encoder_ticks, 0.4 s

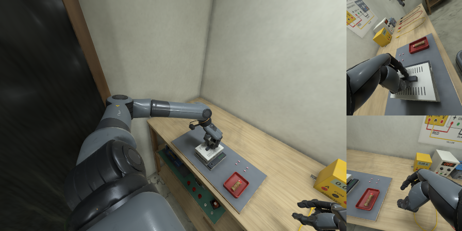R joints 70 77 -75 126 -124 49 -81, 481 -68 190, 0 47 -88, 98 -16 -9, 16, tips 17 24 123, 25 69 125, 6 44 75, -13 40 67. L joints 29 77 -41 104 103 -52 -45, 532 301 93, -2 1 -100, -43 90 2, 1, tips 16 -34 123, 24 -58 125, 6 -45 64, -14 -43 56. Torso joints 708. Base. Camera 102 69 655, 47 62 -62, 80 -60 0
2847,2930,1190,3481,632,2600,1124,16,17,24,123,25,69,125,6,44,75,-13,40,67,2376,2929,1584,3231,3221,1457,1538,1,16,-34,123,24,-58,125,6,-45,64,-14,-43,56,708,0,0,2048

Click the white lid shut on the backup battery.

2847,2930,1190,3481,632,2600,1124,16,16,24,123,25,69,125,6,44,75,-13,40,67,2364,2921,1589,3216,3237,1462,1520,0,19,-46,120,23,-46,120,6,-45,64,-13,-42,57,708,0,0,2048
